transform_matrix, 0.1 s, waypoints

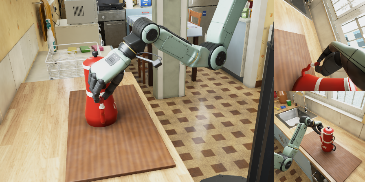R 572 404 160, 38 -19 -90, 58 81 7, 4, tips 19 40 148, 21 74 150, 9 53 81, -13 50 72. Camera 299 1202 538, 17 -90 -40, -98 -17 -4
matrix: -0.718 0.583 0.379 0.572 0.554 0.809 -0.195 0.404 -0.420 0.070 -0.905 0.160; gripper: 0.004; thumb: 0.019 0.040 0.148; index: 0.021 0.074 0.150; middle: 0.009 0.053 0.081; ring: -0.013 0.050 0.072

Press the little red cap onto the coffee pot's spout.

matrix: -0.715 0.586 0.380 0.573 0.556 0.807 -0.198 0.405 -0.423 0.070 -0.904 0.146; gripper: 0.000; thumb: 0.019 0.044 0.147; index: 0.022 0.069 0.149; middle: 0.009 0.053 0.080; ring: -0.014 0.050 0.071
